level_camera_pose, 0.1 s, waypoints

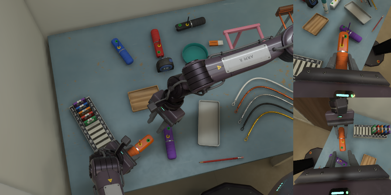R 28 1107 347, -35 89 -31, -65 1 76, 36. L -51 1225 280, 45 81 37, 65 -1 -76, 34. Base. Camera 1326, 0 93 37, 100 0 0
R507777337465589469435501576036 L487806320545581537565499424034 B500500500

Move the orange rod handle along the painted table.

R505777337465588469435500576036 L487812320544582537565499424000
